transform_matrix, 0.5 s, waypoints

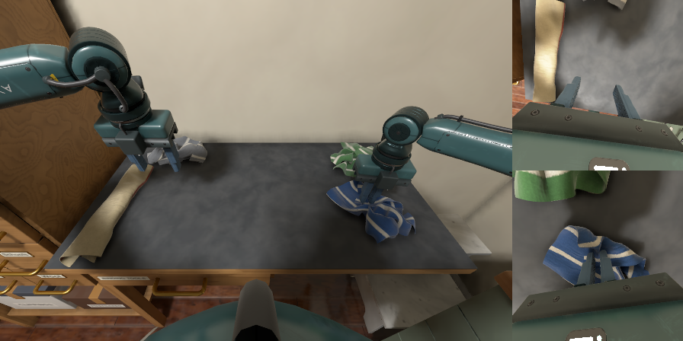R 464 -287 877, -1 -1 -100, -18 -98 1, 11. L 440 201 1009, 17 1 -99, 0 -100 -1, 60. Base. Head 0 42. Camera 113 0 1288, 74 0 -67, 0 -100 0
right matrix: 0.984 -0.176 -0.009 0.464 -0.177 -0.984 -0.010 -0.287 -0.008 0.012 -1.000 0.877; gripper: 0.011
left matrix: 0.986 -0.003 0.170 0.440 -0.005 -1.000 0.009 0.201 0.169 -0.009 -0.985 1.009; gripper: 0.060
base: 0.000 0.000 0.000
head: 0.001 0.735

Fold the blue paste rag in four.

right matrix: 0.984 -0.176 -0.009 0.464 -0.176 -0.984 -0.009 -0.287 -0.007 0.010 -1.000 0.876; gripper: 0.003
left matrix: 0.986 -0.003 0.169 0.441 -0.005 -1.000 0.009 0.201 0.169 -0.009 -0.985 1.009
